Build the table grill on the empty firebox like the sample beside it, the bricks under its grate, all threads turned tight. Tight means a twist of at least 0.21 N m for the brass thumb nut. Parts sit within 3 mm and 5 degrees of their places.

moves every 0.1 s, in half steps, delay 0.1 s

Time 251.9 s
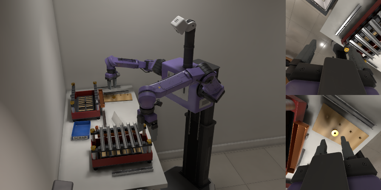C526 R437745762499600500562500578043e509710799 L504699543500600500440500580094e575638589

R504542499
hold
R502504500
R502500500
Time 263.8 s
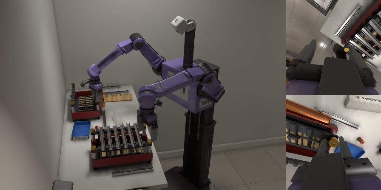C526 R418731690500600500571500429034e488632707 L504699543500600500440500580094e575638589

R500500500500366500500
R500500502500360500500
R502500502500358500500
R500500500500358500500
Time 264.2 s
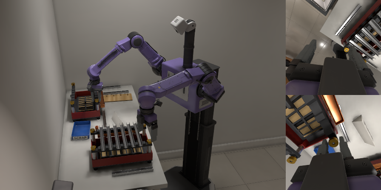C526 R418731690500600500600500503034e485632713 L504699543500600500440500580094e575638589

R500500500500358500500e472508568
R500500500500360500500
R500500500500360498500
R500498500500360500500
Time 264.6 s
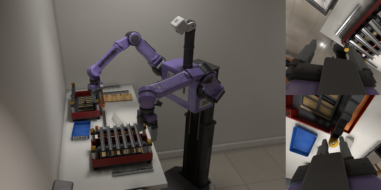C526 R418731689500600500560500580034e481633725 L504699543500600500440500580094e575638589

R500500500500358500500e470526564
R500500500498358500500
R500500500500358500500
R500500500500360500500e474538555
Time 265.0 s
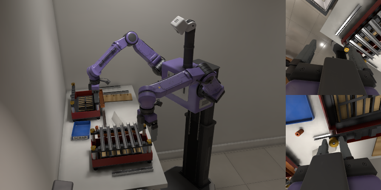C526 R418731689500600500475500597034e476637737 L504699543500600500440500580094e575638589

R500500500500360500500
R500500500500360500500
R500500500500360500500e477544544
R502500500500360500500
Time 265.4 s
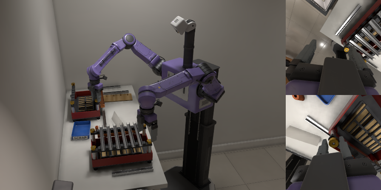C526 R418731689500600500409500541034e471644746 L504699543500600500440500580094e575638589

R500500502500358500500
R500500502500358500500e483546533
R500500500500358500500
R500498500500360500500
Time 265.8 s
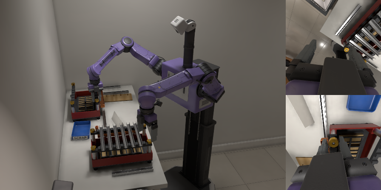C526 R418731690500600500411500455034e468652753 L504699543500600500440500580094e575638589

R500498500500360500500
R500500500500368500500e490536519
R500500500498408500500
hold
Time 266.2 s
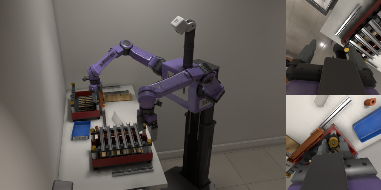C526 R418731689500600500476500403034e465659757 L504699543500600500440500580094e575638589

R500500500500488500500
R502500500
hold
R502500500500504500466
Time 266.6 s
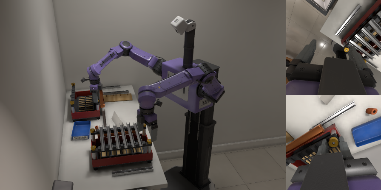C526 R418731690500600500487500401034e465661758 L504699543500600500440500580094e575638589

R500500500500516500500
R500500500500536500500
R500500500500576500500
R500500500500610500500
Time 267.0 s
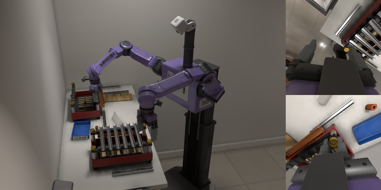C526 R418731690500600500473500404025e465660757 L504699543500600500440500580094e575638589

R500500500500634500500e511468485
R500500500500640500500
R500500500500642500500
R500500500500642500500e516458472
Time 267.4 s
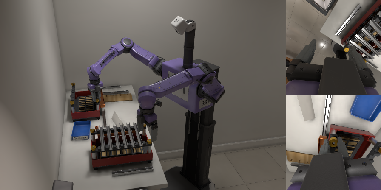C526 R418731690500600500411500454025e467654755 L504699543500600500440500580094e575638589

R500500500502642500500
R500500500502642500500
R500500500502640500500e521456458
R500500500500640500500
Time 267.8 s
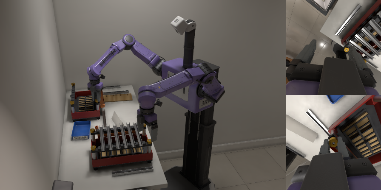C526 R418731690500600500409500541025e470646748 L504699544500600500440500580094e575638589

R502500500500642500500
R502502500500642500500e524462445
R502500500502642498500
R502500500502640498500
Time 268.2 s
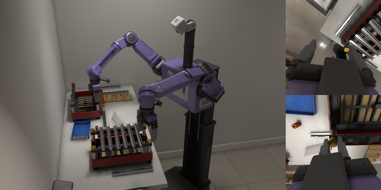C526 R418731690499600500475500597025e475638740 L504699543500600500440500580094e575638589

R502500500500640500500e527474438
R500500500500640500500
R500500500500642500500
R500500500502642500500
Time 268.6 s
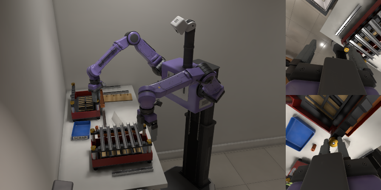C526 R418731690500600500559500581025e479633729 L504699543500600500440500580094e575638589

R500500500502642500500e525492437
R500500500502640500500
R500500500502640500500
R500500500502640500500
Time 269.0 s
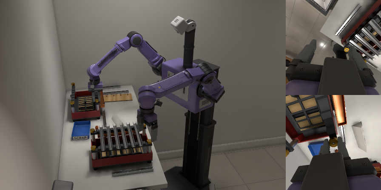C526 R418731690500600500600500504025e484632717 L504699543500600500440500580094e575638589

R500500500502640500500
R500502500502634500500e526516426
R500500500500592500500e521516440
R500500500500544500500
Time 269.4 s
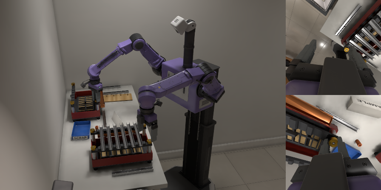C526 R418731690500600500568500427025e488633705 L504699543500600500440500580094e575638589

hold
hold
hold
R500500500500484500510
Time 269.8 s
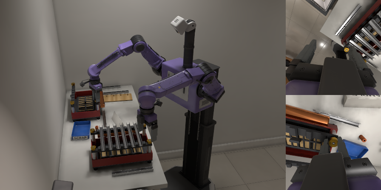C526 R418731690500600500560500420025e490634701 L504699543500600500440500580094e575638589

R500500500500464500509
R500500500500424500500
R500500500500390500500
R500500500500366500500
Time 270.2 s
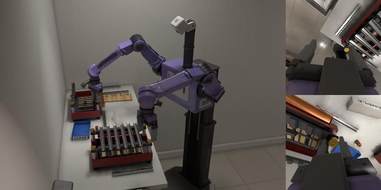C526 R418731689500600500581500442034e489634703 L504699543500600500440500580094e575638589

R500500500500360500500
R500498500500358500500
R500498500500358500500
R500500500500358500500e474500565
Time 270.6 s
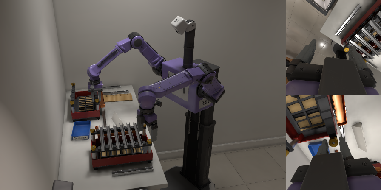C526 R418731689500600500597500526034e486632712 L504699543500600500440500580094e575638589

R500500502498360500500
R500500502498360500500
R500500502500360500500
R502500500500358500500
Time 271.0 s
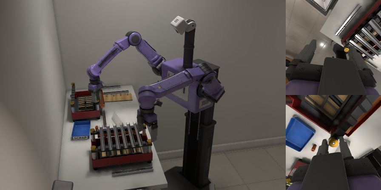C526 R418731690500600500541500591034e481632724 L504699543500600500440500580094e575638589

R500498498500358500500e472524564
R500500500500360500500
R500500500500360500500
R500500502500360500500e472536558
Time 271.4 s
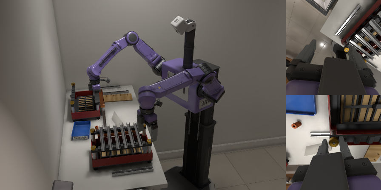C526 R418731689500600500454500589034e477636735 L504699543500600500440500580094e575638589

R500500500500358500500
R500500500500360500500
R500500500500360500500
R500500500500360500500e477546544
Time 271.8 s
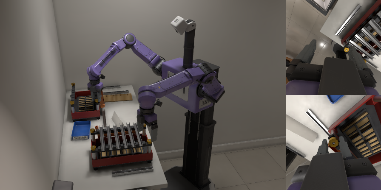C526 R418731690500600500402500520034e472643745 L504699543500600500440500580094e575638589

R500498500498358500500
R500500500500358500500
R500500500500360500500
R502500500500360500500e485542526
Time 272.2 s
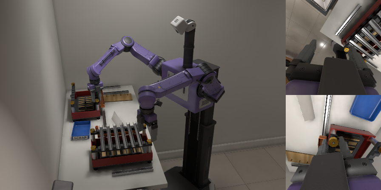C526 R418731690500600500423500436034e468651752 L504699544500600500440500580094e575638589

R500500500498368500500
R500500500498408500500
R500500500500456500500
hold
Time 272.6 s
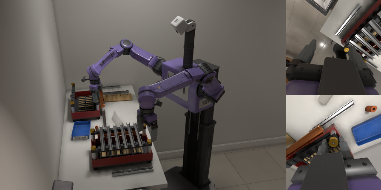C526 R418731690500600500484500401034e466658756 L504699543500600500440500580094e575638589

hold
hold
hold
R500500500500516500466
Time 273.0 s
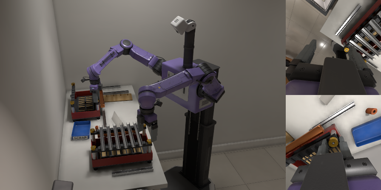C526 R418731689500600500486500401034e466658756 L504699543500600500440500580094e575638589

R500500500500536500500
R500500500500576500500e506484492
R500500500500610500500
R502500500500634500500
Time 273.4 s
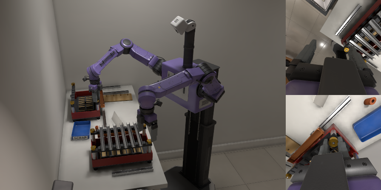C526 R418731690500600500457500410027e466656755 L504699543500600500440500580094e575638589

R502500500500640500500e515458474
R502500500500642500500
R502500500500642500500
R502500500502642500500e521456458
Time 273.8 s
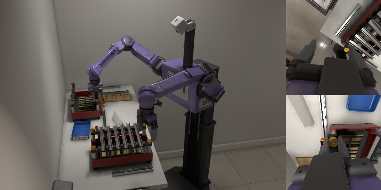C526 R418731690500600500403500475027e469649751 L504699544500600500440500580094e575638589

R502500498502640500500
R500500498502640500500
R500500498500640500500
R500500498500642500500e524464445
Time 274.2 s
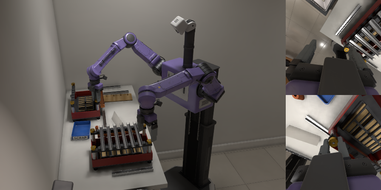C526 R418731690500600500420500560027e473641743 L504699544500600500440500580094e575638589

R500500500500642500500
R500500500500642500500
R500500500500640500500
R500500500502640500500e527482438
